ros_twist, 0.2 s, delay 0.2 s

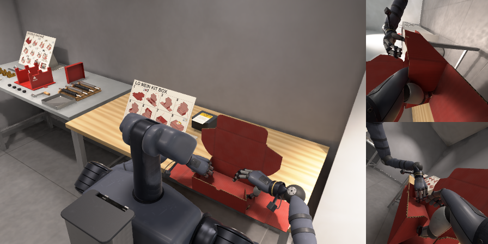R 521 -98 877, 13 60 -79, 17 77 61, 66, tips 15 6 124, 21 88 126, 4 87 125, -12 88 122, -28 90 109. L 573 97 820, 65 -5 -76, 7 100 0, 0, tips 15 -41 124, 21 -54 125, 4 -54 125, -13 -52 121, -28 -51 110. Base. Camera -378 -363 1696, 74 46 -50, 54 -84 2

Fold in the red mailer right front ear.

right_twist: {linear: {x: -0.063, y: 0.060, z: -0.006}, angular: {x: -0.08, y: 0.04, z: 0.22}}
right_gripper: {position: 0.064}
right_thumb: {thumb_x: 0.000, thumb_y: 0.000, thumb_z: 0.000}
right_index: {index_x: 0.000, index_y: 0.000, index_z: 0.000}
right_middle: {middle_x: 0.000, middle_y: 0.000, middle_z: 0.000}
right_ring: {ring_x: 0.000, ring_y: 0.000, ring_z: 0.000}
right_little: {little_x: 0.000, little_y: 0.000, little_z: 0.000}
left_twist: {linear: {x: 0.000, y: 0.000, z: 0.000}, angular: {x: 0.00, y: 0.00, z: 0.00}}
left_gripper: {position: 0.000}
left_thumb: {thumb_x: 0.000, thumb_y: 0.000, thumb_z: 0.000}
left_index: {index_x: 0.000, index_y: 0.000, index_z: 0.000}
left_middle: {middle_x: 0.000, middle_y: 0.000, middle_z: 0.000}
left_ring: {ring_x: 0.000, ring_y: 0.000, ring_z: 0.000}
left_little: {little_x: 0.000, little_y: 0.000, little_z: 0.000}
cmd_vel: {linear: {x: 0.000, y: 0.000}, angular: {z: 0.00}}
